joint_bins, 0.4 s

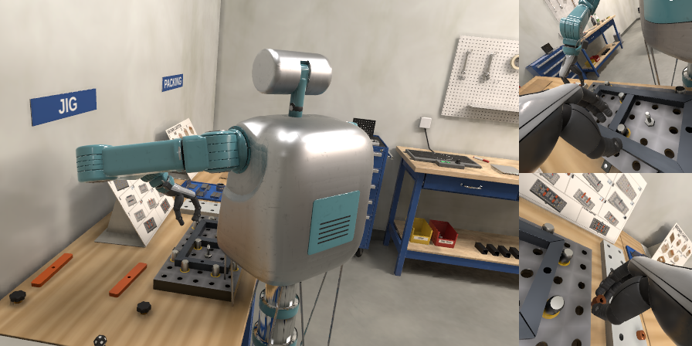R joints 59 44 -87 112 26 -61 66, 449 -142 91, 0 0 -100, 96 26 0, 12, tips 16 32 124, 24 59 125, 7 58 125. L joints 75 57 -97 111 109 -47 -37, 335 150 151, -25 -7 -96, -17 99 -3, 39, tips 15 -20 124, 24 -74 125, 7 -74 125. Torso joints 429. Base. Camera -749 749 733, 74 -60 -30, -61 -79 10

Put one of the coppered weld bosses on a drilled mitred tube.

128 87 127 135 118 84 149 0 128 129 128 128 127 128 128 128 128 128 128 128 128 128 128 128 104 128 128 128 128 128 128 128 128 128 129 128 128 128
